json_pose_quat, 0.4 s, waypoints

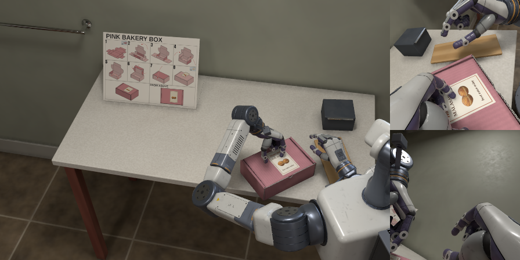R 510 -42 150, 86 35 -36, 39 0 92, 14, tips 16 27 125, 16 67 125, 7 43 74, -10 40 66, -21 39 60. L 525 99 95, -33 4 -94, -27 95 13, 35, tips 15 -13 124, 15 -84 125, 6 -43 74, -10 -41 66, -21 -39 60. Camera -640 586 1540, 69 -12 -72, -22 -97 -5
{"right": {"position": [0.510, -0.042, 0.150], "rotation": [0.280, 0.512, 0.648, 0.490], "gripper": 0.014, "thumb": [0.016, 0.027, 0.125], "index": [0.016, 0.067, 0.125], "middle": [0.007, 0.043, 0.074], "ring": [-0.010, 0.040, 0.066], "little": [-0.021, 0.039, 0.060]}, "left": {"position": [0.525, 0.099, 0.095], "rotation": [0.164, 0.147, -0.975, -0.043], "gripper": 0.035, "thumb": [0.015, -0.013, 0.124], "index": [0.015, -0.084, 0.125], "middle": [0.006, -0.043, 0.074], "ring": [-0.010, -0.041, 0.066], "little": [-0.021, -0.039, 0.060]}}

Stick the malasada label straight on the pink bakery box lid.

{"right": {"position": [0.565, -0.102, 0.163], "rotation": [0.204, 0.503, 0.734, 0.408], "thumb": [0.016, 0.027, 0.124], "index": [0.015, 0.067, 0.125], "middle": [0.006, 0.043, 0.074], "ring": [-0.010, 0.040, 0.065]}, "left": {"position": [0.549, 0.104, 0.102], "rotation": [0.165, 0.147, -0.974, -0.047], "gripper": 0.034, "thumb": [0.015, -0.013, 0.125], "index": [0.015, -0.081, 0.125]}}
